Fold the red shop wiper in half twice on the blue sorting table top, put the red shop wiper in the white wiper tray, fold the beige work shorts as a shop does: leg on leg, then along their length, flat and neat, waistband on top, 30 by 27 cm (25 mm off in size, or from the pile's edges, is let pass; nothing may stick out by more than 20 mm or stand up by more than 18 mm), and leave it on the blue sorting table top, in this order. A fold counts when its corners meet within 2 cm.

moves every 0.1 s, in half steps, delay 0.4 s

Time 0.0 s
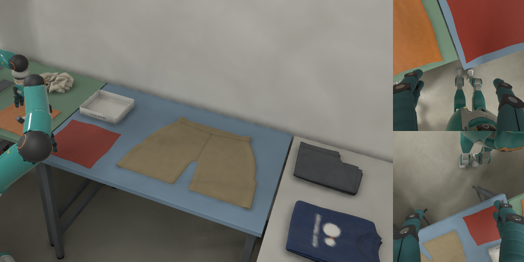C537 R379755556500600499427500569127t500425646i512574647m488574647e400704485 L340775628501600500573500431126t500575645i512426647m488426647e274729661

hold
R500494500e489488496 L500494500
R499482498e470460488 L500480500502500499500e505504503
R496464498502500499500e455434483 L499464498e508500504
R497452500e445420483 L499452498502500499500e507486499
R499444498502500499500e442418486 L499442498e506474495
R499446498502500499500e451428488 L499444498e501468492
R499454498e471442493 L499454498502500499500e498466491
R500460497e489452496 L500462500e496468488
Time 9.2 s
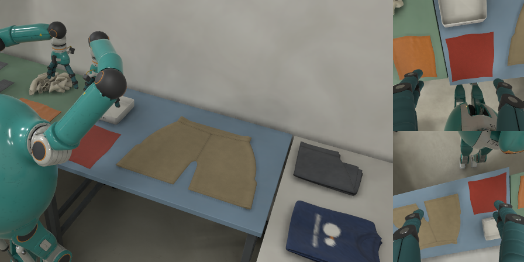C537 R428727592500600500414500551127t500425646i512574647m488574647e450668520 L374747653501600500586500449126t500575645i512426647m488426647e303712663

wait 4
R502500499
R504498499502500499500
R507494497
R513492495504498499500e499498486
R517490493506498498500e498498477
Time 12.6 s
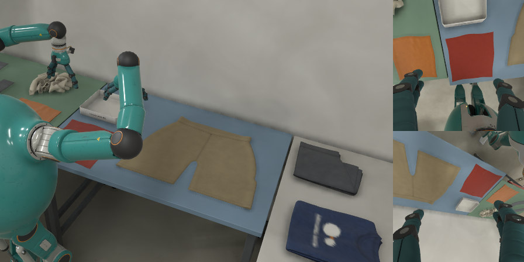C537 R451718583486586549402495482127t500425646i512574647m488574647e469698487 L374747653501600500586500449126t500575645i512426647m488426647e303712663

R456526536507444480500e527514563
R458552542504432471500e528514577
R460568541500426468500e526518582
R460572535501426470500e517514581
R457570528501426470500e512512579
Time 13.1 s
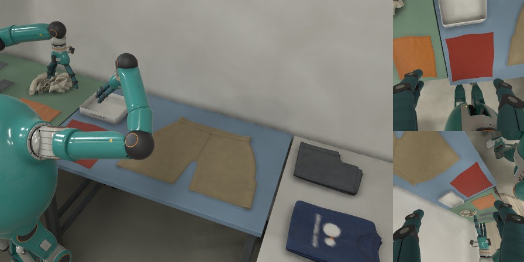C537 R441721591475583550418510444127t500425646i512574647m488574647e477704499 L374747653501600500586500449126t500575645i512426647m488426647e303711663

R456568524499426470500e508508581
R457562521499426470500e501500579
R459558516500428472500e496498572
R461556509499432475500e492496568
R464554506498436477500e489496566
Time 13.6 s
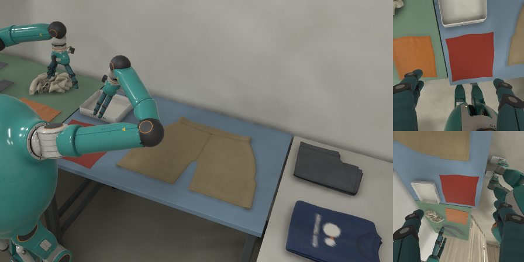C537 R429740600472591531480526406127t500425646i512574647m488574647e481708522 L374747653500600500586500449126t500575645i512426647m488426647e304712663

R467548504498438477500e487494561
R473542502498442479500e483492556
R477536501497448482500e483490550
R480536497495454483500e485492544
R484530498496458484500e483492539
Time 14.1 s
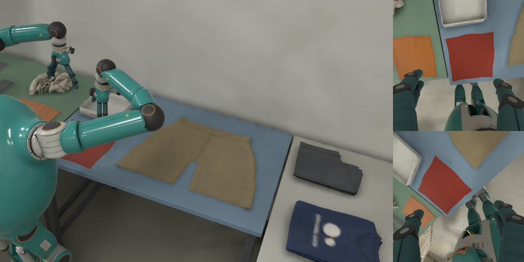C537 R419756603480597513548521415127t500425646i512574647m488574647e479707542 L374747653501600500586500449126t500575645i512426647m488426647e304712663

R489526498497462486500e485492532
R490524497496468489500e488494528
R492518497496474491500e490496523
R495512498498480494500e491496516
R495508498499486496500e494496511
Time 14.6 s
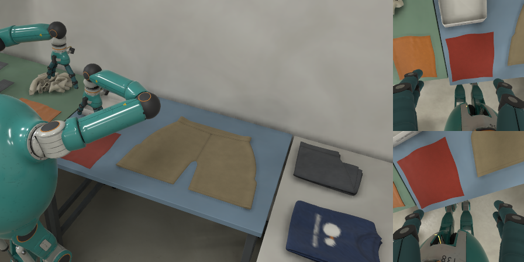C537 R413765602493600503584508447127t500425646i512574647m488574647e474704553 L374747653501600500586500449126t500575645i512426647m488426647e303711662

R497506499499492496500e497498508
R500502500499496498500
hold
hold
hold
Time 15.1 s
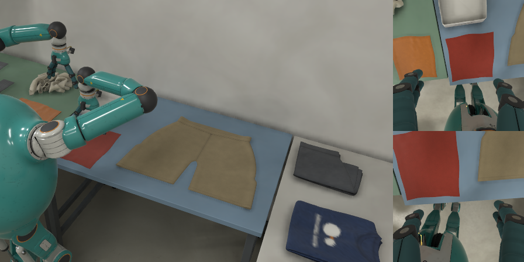C537 R412769602500600500594500465127t500425646i512574647m488574647e472704558 L374747653501600500586500449126t500575645i512426647m488426647e304712663

R496504501t500502500i500498500m500498500 L500506504t500497500i500503500m500503500
R491508504t500511500i500489500m500489500 L499514509500498500500t500489500i500511500m500511500e493494498
R484514504t500512500i500488500m500488500 L500520515500496500500t500488500i500512500m500512500e489488498
R479516506t500511500i500489500m500489500 L499524520500496500500t500489500i500511500m500511500e489498500
R476522509t500508499i500490499m500490499 L499532524500496500500t500492500i500511500m500511500
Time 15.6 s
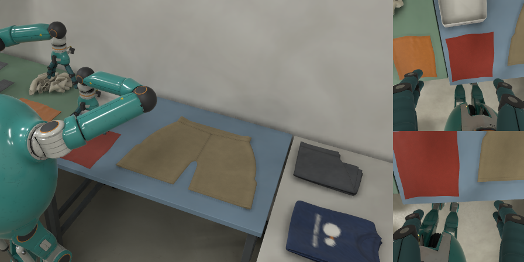C537 R412770602500600500594500466127t500425646i512573647m488573647e472704558 L374747653501600500586500449126t500575646i512427647m488427647e303712663

R472524511t500506500i500489500m500489500 L498538529500496500500t500494500i500511500m500511500
R466528511t500505500i500489500m500489500 L497544531500494500500t500495500i500511500m500511500
R462532513t500506500i500488500m500488500 L498548533500492500500t500494500i500511500m500511500
R458534514t500507500i500489500m500489500 L498550533500492500500t500493500i500511500m500511500
R456534515t500508500i500489500m500489500 L500552532500494500500t500492500i500511500m500511500
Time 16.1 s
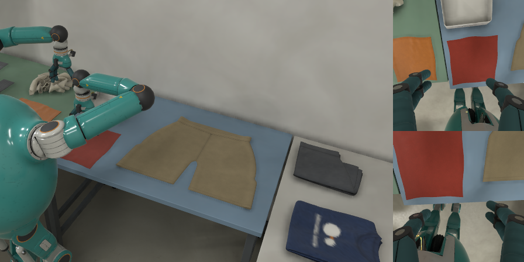C537 R406775604500600500594500466098t500441646i512556647m488556647e469706565 L374755659500600500588500452098t500559646i512445647m488445647e301713663

R456536515t500508500i500488500m500488500 L499552530500494500500t500492500i500511500m500511500
R457536517t500509500i500488500m500488500 L499552526500492500500t500491500i500512500m500512500
R457534517t500509500i500488500m500488500 L499552524502492499500t500491500i500512500m500512500
R456534515t500509500i500488500m500488500 L500552522502492499500t500491500i500512500m500512500
R454534514t500510500i500495500m500495500 L501552519500492500500t500490500i500506500m500506500
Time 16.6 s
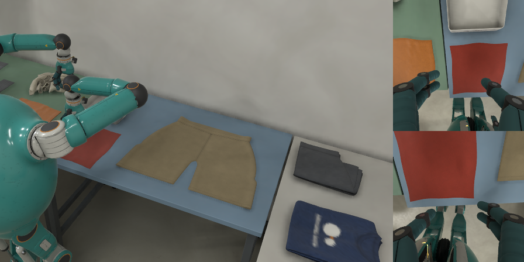C537 R394784607500600499594500466072t500451646i512540647m488540647e461712577 L374769668500600500591500458072t500549646i512460647m488460647e300720664

R455534516t500512500i500495500m500495500e460516535 L500552517500494500500t500489500i500506500m500506500
R455534517t500512500 L501550513t500488500
R455532517t500503499i500497499m500497499 L500550511t500497499i500504499m500504499
R453534516t500511497i500489497m500489497 L502550510t500488496i500510497m500510497
R453534516t500503499i500498499m500498499 L502550510t500497499i500502499m500502499
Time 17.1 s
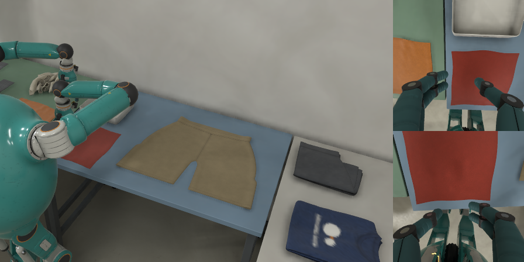C537 R382794612500600499594500466045t500465646i512527647m488527647e450718588 L374784674500600500594500465045t500535646i512474647m488474647e300727664

R453532516t500512497i500493498m500493498 L501550508t500489498i500506499m500506499
R453532516t500500501i500505501m500505501 L501550508t500501502i500495502m500495502
R453532516 L500546506t500501501i500496501m500496501
R455530516i500505502m500505502 L500544506i500495501m500495501
R460528513t500498501 L501540504
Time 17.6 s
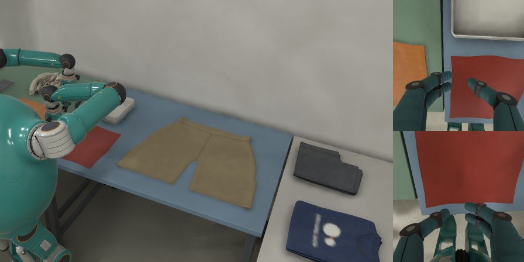C537 R369803616500600499594500466027t500476644i512520645m488520645e437725596 L374798677500600500594500465027t500524644i512480645m488480645e300734664

R465524514503500501500 L501538502500498500500
R468520512 L501530502
R474516510 L501524502
R481512507 L500520500
R487508505 L500514500
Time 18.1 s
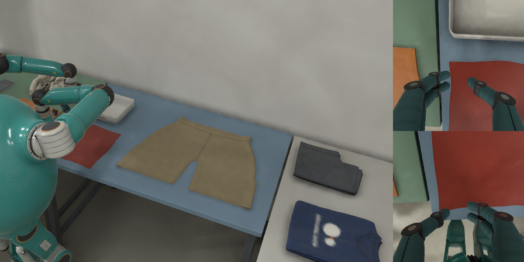C537 R357811620500600500594500466032t500475645i512524647m488524647e425732600 L374810678500600500594500465032t500525645i512476647m488476647e302741663

L500506500
R498502501
hold
L500500500
hold
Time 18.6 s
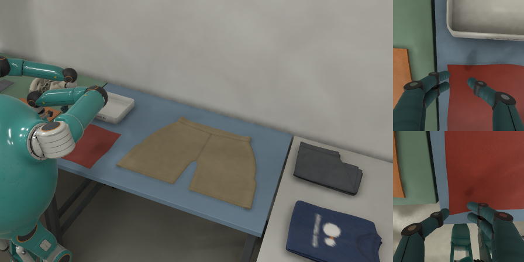C537 R352814622500600500594500466033t500475645i512524647m488524647e420734601 L374815679500600500594500466032t500525645i512476647m488476647e302743663

hold
R502504499 L500504500
R501512497 L502512499
R501518497 L502518499499500498500
R502522499499500498500 L502522499
R502522499 L500522500
R499520498 L502522499
R499516498 L503516501
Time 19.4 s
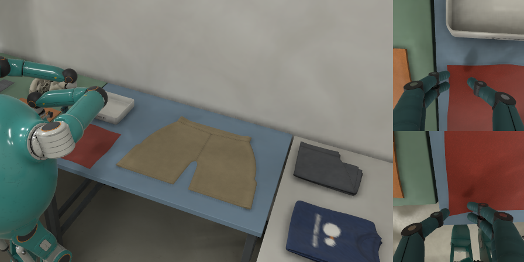C537 R352816622500600500594500466033t500475645i512524647m488524647e420735601 L374816678500600500594500466032t500525645i512476647m488476647e302744663

R500510500 L502512499
R500508500 L500510500
L500508500
R500506500 L500506500
R500504500 L500504500
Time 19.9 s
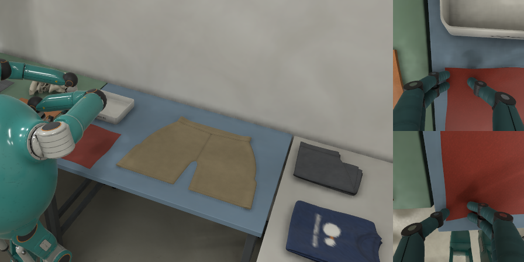C537 R352821622501600500594499466032t500475645i512524647m488524646e419738601 L374820679500600500594500466032t500525645i512476646m488476646e303746662

hold
Li500499501
R500502500 L500502500m500500501
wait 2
Ri500501500
hold
Rm500501501 Li500500501
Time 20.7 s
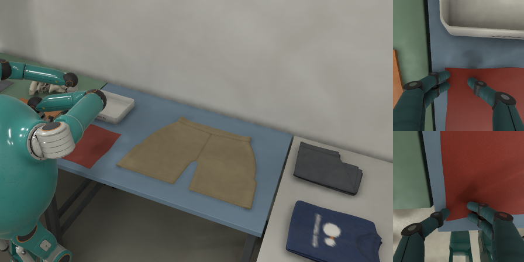C537 R352821622501600500594499466033t500475645i512524647m488524646e419738601 L375820679500600500594500466032t500525645i512476647m488476647e303746662

hold
Rt500505500i500495500m500495500 L500504500501500502500t500496500i500505500m500505500
R500504500 L500504500501500504500i500506500
R500506500499500498500t500505500m500495500 L500504500501500504500t500496500m500505500
Rt500505500i500495500m500495500 Lt500496500i500505500m500505500
Rt500505500i500495500m500496500 Lt500496500i500505500m500505500
Ri500495500m500496500 L500504500t500496500i500505500m500505500
Rt500505500i500495500m500496500 L500506500t500496500i500505500m500505500
Rt500505500i500495500m500496500 Lt500496500i500505500m500505500
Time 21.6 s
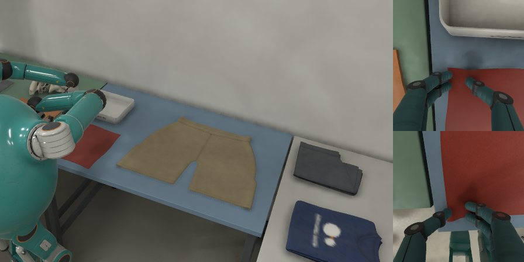C537 R352821622502600500594498466023t500480645i512519647m488519646e419738601 L375820679498600501594503466022t500521645i512482647m488481647e305746662

Rt500505500i500494500m500496500 Lt500496500i500505500m500505500
Rt500505500i500494500m500495501 L499508498t500496500i500504500m500505500
R503504501t500505500i500494500m500496500 Lt500496500i500504500m500505500
Rt500505500i500494500m500495500 Lt500496500i500504500m500504500
Rt500505500i500494500m500495500 Lt500496500i500504500m500504500
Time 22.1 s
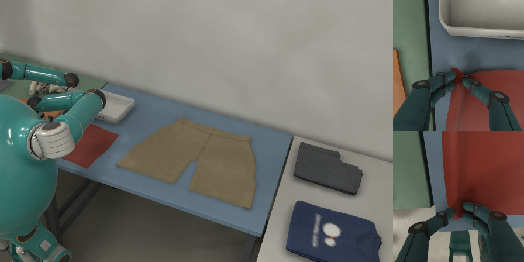C537 R352821622501600500594499466012t500485646i512514647m488514646e419738601 L375820679498600501594502466010t500516645i512489646m488488646e305746662

R500506500t500506500i500494500m500495500 L496506501t500496500i500504500m500504500
Ri500493500m500495500 Lt500495500i500504500m500504500
R502506499t500502499i500498499m500494499 Li500505500m500505500
R502506499m500493499 Lt500499500i500505500m500506500
Rm500493499 Lt500497499i500502499m500502499
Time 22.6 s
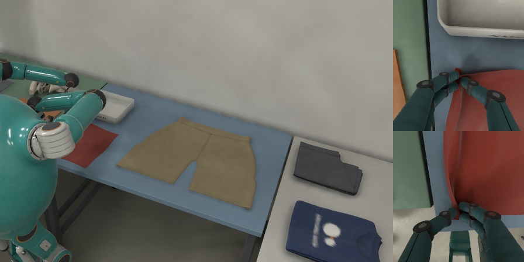C537 R352821622501600500594499466002t500490646i512508648m488509647e419738601 L375820678498600501594502466002t500512646i512494646m488493647e305746662

R500504500t500509496i500492497m500495497 Lt500485493i500510495m500510495
Rt500520490i500484493m500487493 L498508501t500474486i500518490m500518490
Rt500530483i500476488m500480488 L496506501t500467480i500523486m500524486
Rt500531481i500476487m500478487 Lt500469481
Rt500527482i500479488 Li500519488
L498504501
